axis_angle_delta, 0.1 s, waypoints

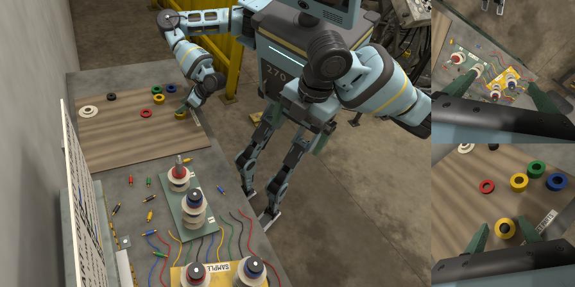R 379 -299 888, 35 -54 -76, -85 -53 -1, 62. L 506 268 1259, 0 0 -100, 0 100 0, 110. Base. Camera 1015 463 1755, -51 -44 -74, -72 69 9

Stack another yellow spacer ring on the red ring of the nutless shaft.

right position: 0.2 -0.2 -2.4; rotation: 0.39 0.66 0.64 0.1
left position: 0.0 0.0 -0.1; rotation: 0.21 0.70 0.68 0.2
base: 0.0 0.0 0.0
